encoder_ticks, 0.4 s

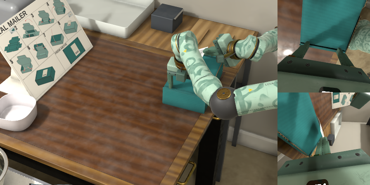R joints 64 0 -70 100 40 -143 30, 570 6 167, 84 -26 -48, 51 5 86, 0. L joints 82 30 -69 82 110 -107 -2, 592 151 91, 2 -16 -99, -99 -11 0, 91. Torso joints 214. Base. Camera 112 1336 1101, 38 -68 -63, -88 -48 -1
2774,2044,1249,3184,2507,424,2393,0,2984,2393,1257,2977,3301,826,2020,91,214,0,0,2048

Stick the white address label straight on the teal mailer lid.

2757,2068,1181,3179,2478,465,2436,0,2976,2386,1255,2957,3301,828,2008,92,213,0,0,2048
